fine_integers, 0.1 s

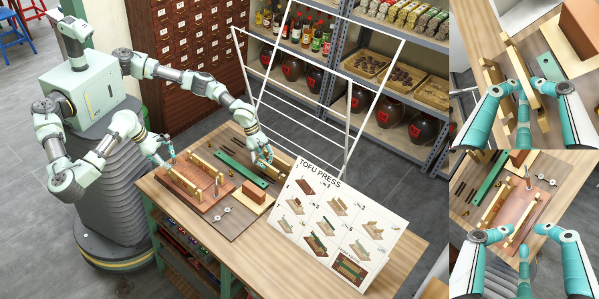R 489 -90 205, 44 29 -85, -14 -91 -38, 39, tips 0 -28 147, 24 14 146, -24 14 147. L 778 197 82, 54 -14 -83, -26 -97 -1, 6, tips 0 19 146, 6 -4 146, -5 -4 146. Base. Camera 1169 -868 1243, -35 63 -69, 87 49 1
48890,-8955,20537,-27054,3225,-5970,3928,0,-2759,14668,2399,1430,14629,-2380,1357,14651,77795,19658,8238,29138,-3825,8933,563,0,1914,14624,590,-353,14596,-510,-391,14635,0,0,0

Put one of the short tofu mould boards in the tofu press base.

48864,-8957,20551,-27052,3224,-5981,3959,0,-2799,14593,2405,1446,14623,-2396,1355,14646,77760,19649,12473,29127,-3822,8924,468,0,583,13973,-1027,605,13469,1264,710,13354,-4,4,0
